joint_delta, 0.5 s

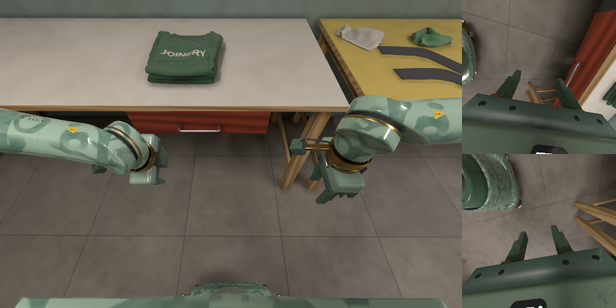R joints 108 53 -113 134 -125 89 -34, 366 -205 868, -1 0 -100, 100 -1 -1, 48. L joints 103 47 -120 129 71 -80 28, 450 195 825, 39 1 -92, 92 2 39, 70. Torso joints 264. Base. Head 0 55. Camera 169 0 1287, 57 0 -82, 0 -100 0

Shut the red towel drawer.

L516515499514543501477500 B500500500
